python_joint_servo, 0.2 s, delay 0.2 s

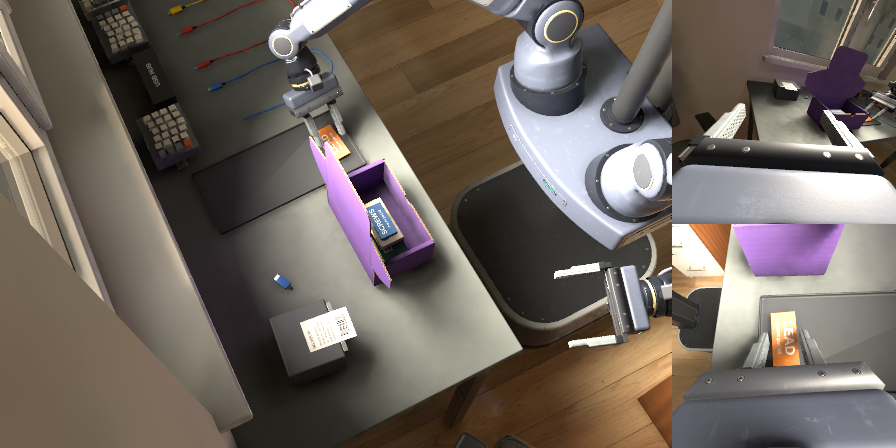R joints 10 49 -18 74 31 73 49, 532 -252 34, -6 63 -78, 100 9 0, 44. L joints 71 16 3 140 89 78 14, 354 328 164, 93 -35 -7, -34 -93 14, 110. Torso joints 430. Base. Camera 855 556 1431, -16 -40 -90, -89 45 -4
right.servo_j([0.180, 0.855, -0.308, 1.289, 0.536, 1.269, 0.861])
right.gripper.move(0.044)
left.servo_j([1.231, 0.271, 0.060, 2.445, 1.560, 1.353, 0.241])
left.gripper.move(0.110)
torso.move(0.430)
base.move(0.000, 0.000, 0.000)

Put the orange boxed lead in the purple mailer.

right.servo_j([0.182, 0.881, -0.300, 1.299, 0.544, 1.233, 0.848])
